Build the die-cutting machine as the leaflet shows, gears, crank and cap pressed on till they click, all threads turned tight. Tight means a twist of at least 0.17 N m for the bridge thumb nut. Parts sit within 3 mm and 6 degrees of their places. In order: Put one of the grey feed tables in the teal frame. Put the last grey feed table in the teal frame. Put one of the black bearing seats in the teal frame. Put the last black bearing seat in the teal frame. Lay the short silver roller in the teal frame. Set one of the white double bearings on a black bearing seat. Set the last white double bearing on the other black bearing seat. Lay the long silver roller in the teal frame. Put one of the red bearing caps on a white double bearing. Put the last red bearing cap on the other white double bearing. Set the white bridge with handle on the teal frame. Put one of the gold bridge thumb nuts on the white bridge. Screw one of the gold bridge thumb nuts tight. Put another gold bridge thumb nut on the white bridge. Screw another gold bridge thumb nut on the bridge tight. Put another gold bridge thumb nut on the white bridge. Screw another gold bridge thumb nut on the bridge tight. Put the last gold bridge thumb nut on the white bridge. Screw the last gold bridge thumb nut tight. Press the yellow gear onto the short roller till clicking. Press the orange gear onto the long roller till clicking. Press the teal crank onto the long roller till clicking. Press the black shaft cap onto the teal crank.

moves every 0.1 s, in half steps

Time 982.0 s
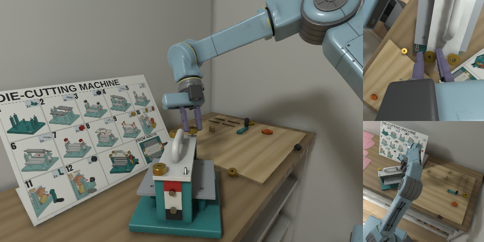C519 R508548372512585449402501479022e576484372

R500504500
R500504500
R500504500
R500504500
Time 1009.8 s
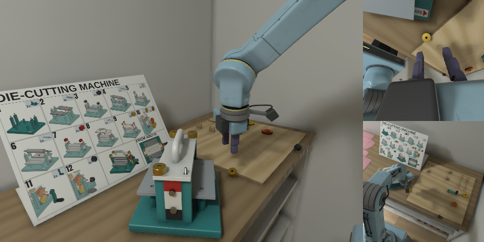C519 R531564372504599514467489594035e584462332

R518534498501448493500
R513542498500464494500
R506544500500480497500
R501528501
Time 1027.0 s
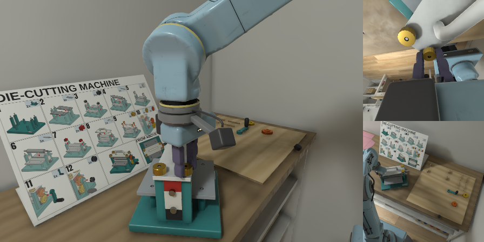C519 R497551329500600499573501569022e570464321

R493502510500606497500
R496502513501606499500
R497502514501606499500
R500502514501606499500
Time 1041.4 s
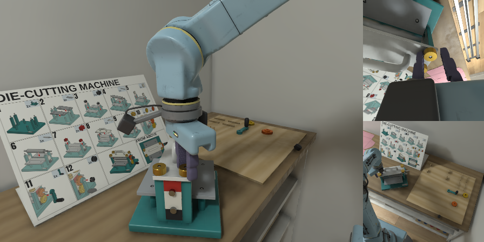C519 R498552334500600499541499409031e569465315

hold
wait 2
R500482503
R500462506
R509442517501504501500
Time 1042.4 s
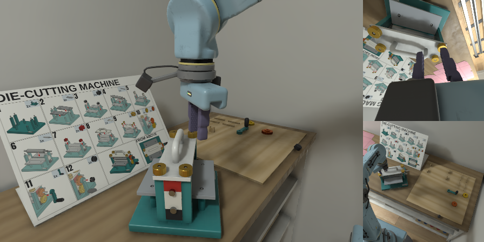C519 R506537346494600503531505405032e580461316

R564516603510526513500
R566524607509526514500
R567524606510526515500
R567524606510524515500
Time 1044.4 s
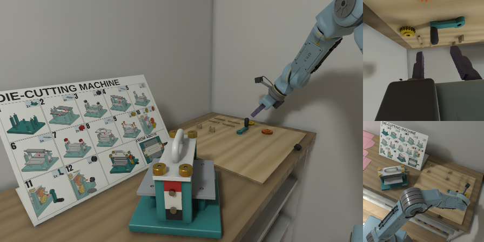C519 R578563463452575545437506423049e597479373

R542538580500514517500
R523540556500508511500
R506540531501504507500
R496524513
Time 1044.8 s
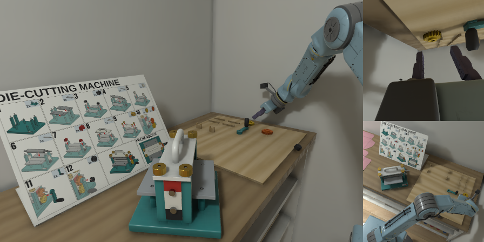C519 R585572476449571549431500428049e601490384

R494508503
hold
R499500499
hold
hold
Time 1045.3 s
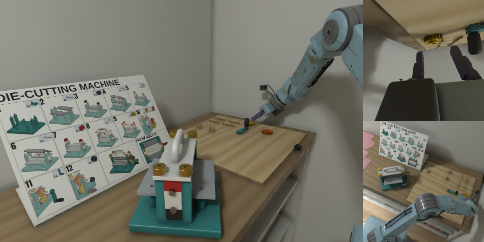C519 R584573476449571549431500428049e601490385

hold
R489514509
R480526517
R478530520
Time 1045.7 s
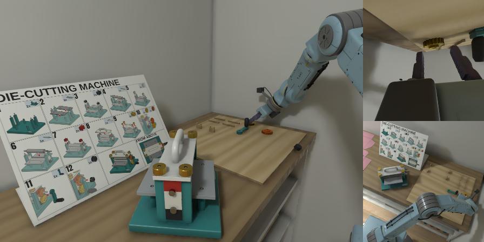C519 R581577479449571549431500428049e600493387

R480524517
R482518513
R487514507
R494506503
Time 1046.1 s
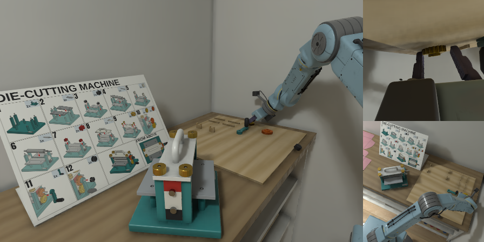C519 R578580481449571549431500428049e598497390

hold
hold
R500500500500500500482
hold
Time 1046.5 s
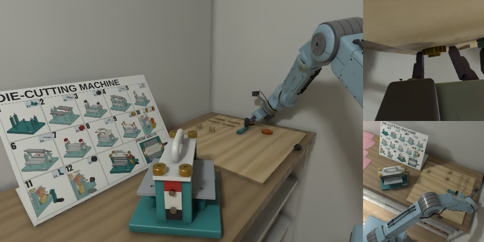C519 R578580481449571549431500428041e598497390

hold
hold
hold
R500500500500500500492
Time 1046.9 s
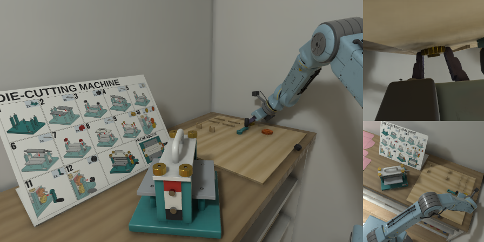C519 R578581481449571549431500428037e598497390

hold
hold
R499472499
R497444494497500500500
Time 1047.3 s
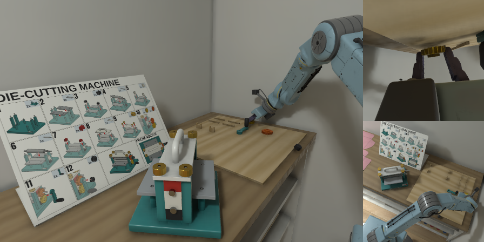C519 R578579481449571549431500428037e598496389

R489422483490502501500
R473420471482506502500
R451442447469508500500
R434472424456510499500
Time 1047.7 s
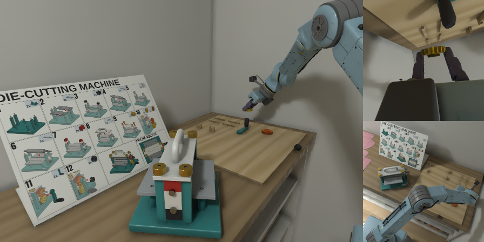C519 R570562472450578537428486432037e591487381

R423498410446514498500
R417508402442516496500
R413512397439518493500
R413512395439518491500
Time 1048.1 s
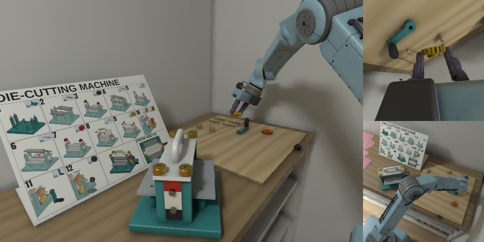C519 R552563450456590506419464453037e577485373

R413512395440518486500
R414512396442518482500
R413510397445520479500
R413508395445520476500
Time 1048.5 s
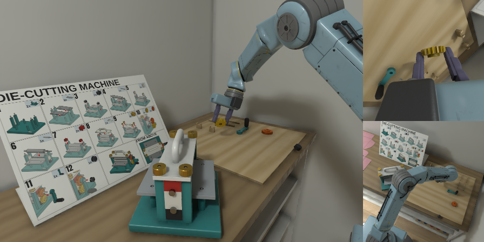C519 R536565430466591477410461478037e564487367

R414508396446518472500
R414508396447518471500e448528488
R416508397450516468500e449530489
R421508400454514466500e445536488
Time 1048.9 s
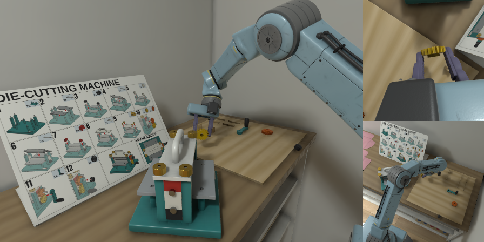C519 R515567404483581443402483505037e552492364

R430514406462510471500e436538474
R444518414470508479500e432536461
R465522430482506487500e439528454
R484524448491502494500e457516458
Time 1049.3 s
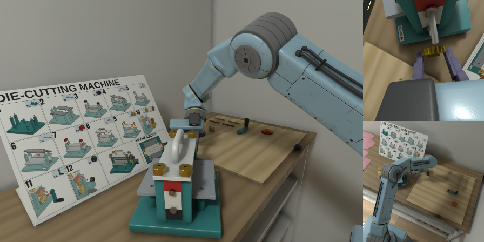C519 R505571387491570430401500512037e538500356

R493514473
R499504493500500500500
hold
R500500500
hold
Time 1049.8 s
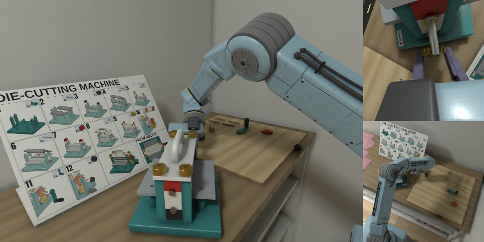C519 R505572384491570429401500512037e536500353

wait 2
R499500499
R497500494
R497500492
R497498492
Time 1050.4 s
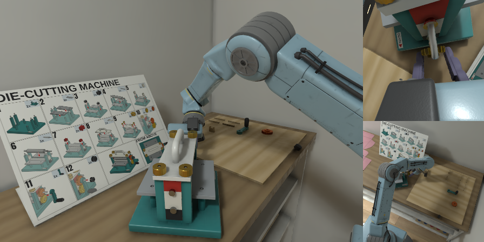C519 R504572383491570429401500512037e535500352

R497498492
R499500493500498500500
R500500494
R499500496
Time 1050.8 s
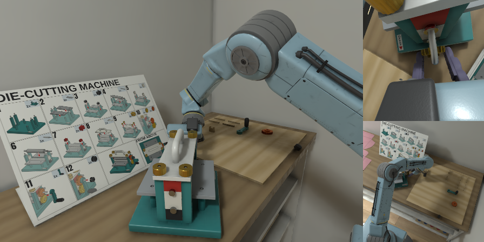C519 R504572382492570429401500511037e535500351

R499500496
R499500493
R499500490
R499500490
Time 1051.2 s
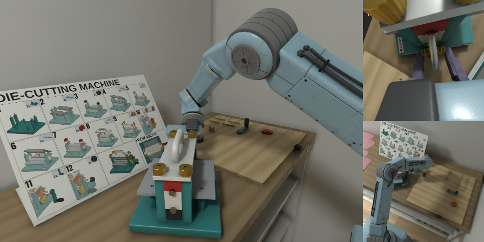C519 R504572380492570429401500511037e535499349

R500500492
R500500492
R499500493
R499500493
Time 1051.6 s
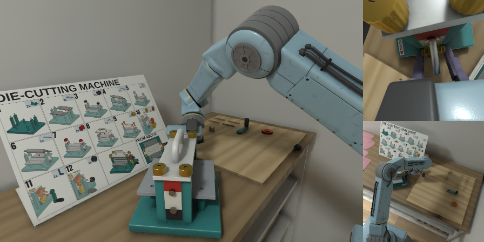C519 R504572379491570429401500512037e535498348

R499500490500500500500
R499500490
R497500492
R497500492
R497500492
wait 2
R499500493
R499500496
R497500497
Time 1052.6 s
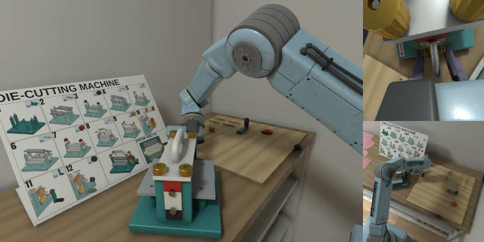C519 R504572378491571430401500512037e534498347

R499500499
R499500501
R500500503
R499500504
R500500506
hold
R500500506
hold
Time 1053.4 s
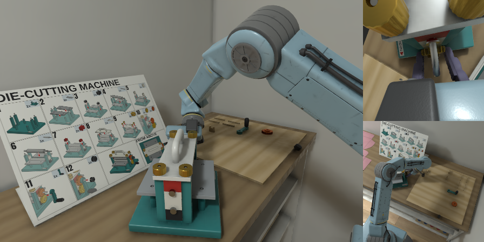C519 R503572378492570429401500512037e534498348

hold
R500500500
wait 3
R500500500500500500510
R500500500500500500508
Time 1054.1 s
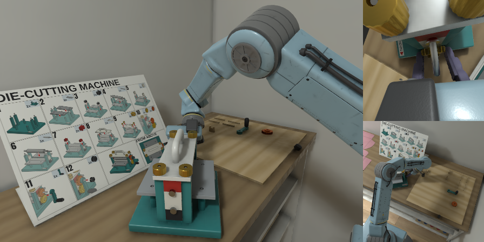C519 R503572378491570430401500512042e534498348

hold
hold
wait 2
R504494518
R509488540501498501500
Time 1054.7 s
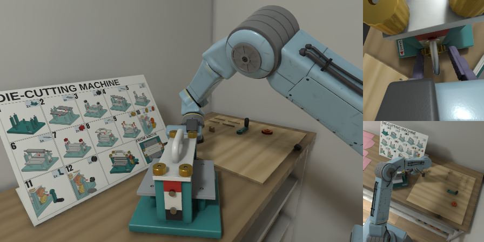C519 R504572380492570429401500512045e535498349

R519484561503490508500
R527482569507480515500
R536480563512468525500
R539480546516458532504
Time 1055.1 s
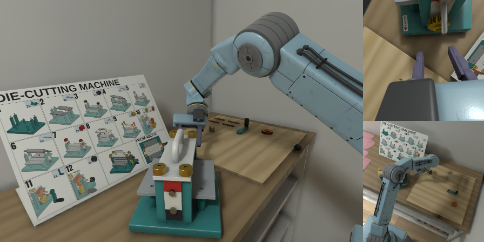C519 R509568394494573432401488496045e541499359

R541482535517454537500
R541482529517452537500
R541482527517452537500
R541482524516452535500
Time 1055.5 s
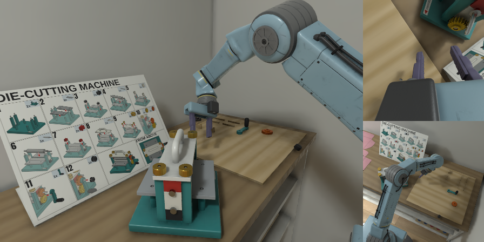C519 R518564401495580441416464459049e550492361

R541482524516450532500
R540482525517448531500
R540482525516448530500
R541482527516448530500
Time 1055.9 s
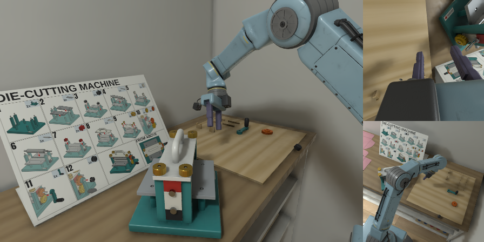C519 R527560406496586449450454427049e559486362

R540482525516448527500
R540482525516446527500
R538482527514444525500
R541482527514444523500
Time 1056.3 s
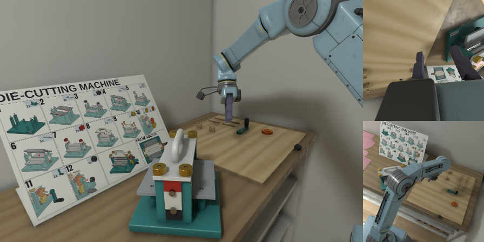C519 R536556412497591458494458409049e567481363

R540482525516444521500
R541482524516444521500
R540480525516442518500
R541480527514442517500
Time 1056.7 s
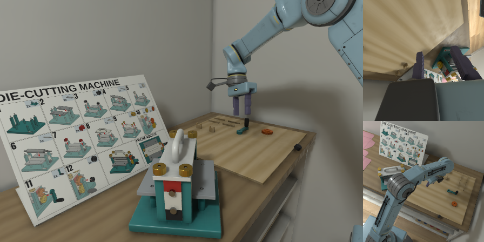C519 R546552418498595469540472413049e575477362

R540482525513442515500
R540482525514442514500
R540480525516440513500
R541482527514440511500
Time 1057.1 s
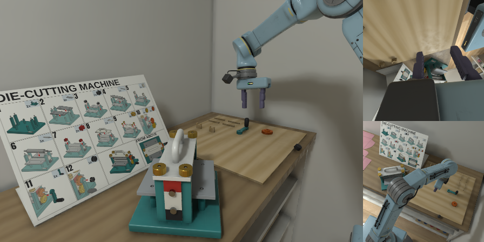C519 R553548423499597477573485433049e582474361

R541482527513440510500
R541480527513440507500
R540480525514440506500
R540482525514440506500
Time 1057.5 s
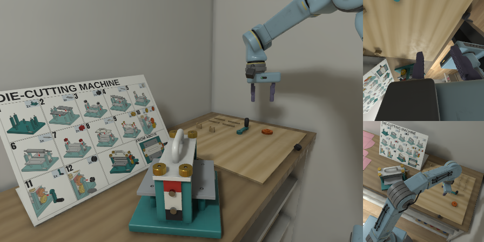C519 R564543429501599489598497479049e588472360

R538482524513440504500
R537482525513442504500
R530486521511454503500
R521490513507470501500
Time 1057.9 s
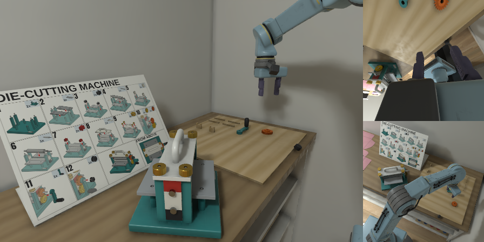C519 R571540434500600498599500516049e594471359

R510494507504484501500
hold
R499500499
hold
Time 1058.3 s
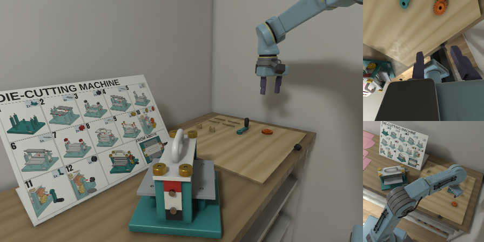C519 R573539435500600500596500527049e595470359

B500499500
B500490500
B500476500
B499464500
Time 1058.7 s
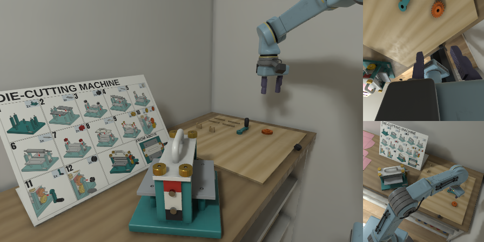C519 R575539439500600500596500527049e598470362

B499459499
B499466499
B499481500
hold
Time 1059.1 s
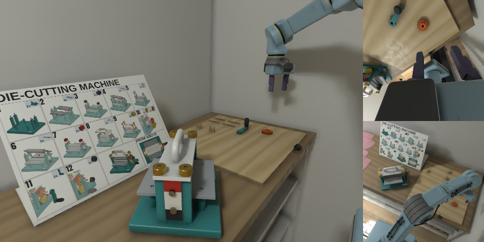C519 R586539450500600500596500526049e608470373

hold
hold
hold
hold
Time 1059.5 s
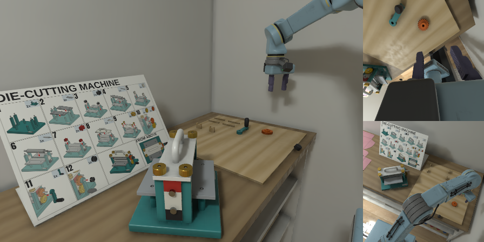C519 R585539449500600500596500527049e607470372

R500502500500498500500
R499510499497488497500
R496520496493476493500
R493532493490462487500
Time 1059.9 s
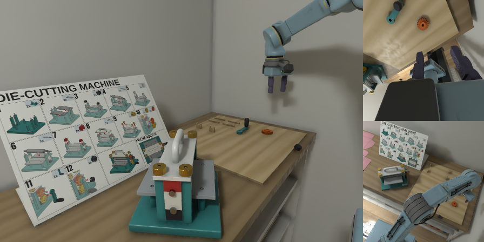C519 R585541449502600498593499536049e607471374

R493540490487452485500
R493544490487448485500
R493546490487446485500
R493546490486446483500
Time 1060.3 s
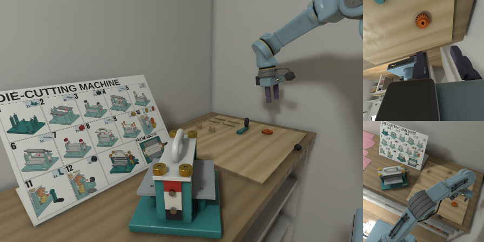C519 R583551446516598492572494569049e603475379

R491544492486446483500
R491544492486446483500
R493544493487448485500
R494548494487450485500
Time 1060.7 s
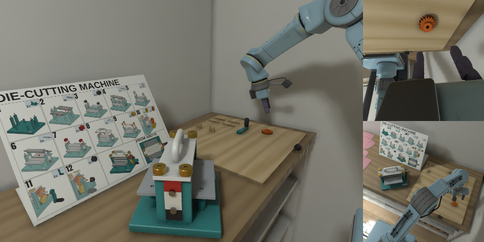C519 R582561445532594492538495593049e598479383

R497548494489454486500
R499546496491468492500
R501540496494482494500
R504524499
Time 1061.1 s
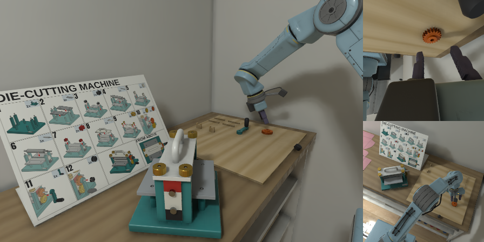C519 R581571444541591495513500599049e595482386

R501508499500498500500
hold
hold
hold
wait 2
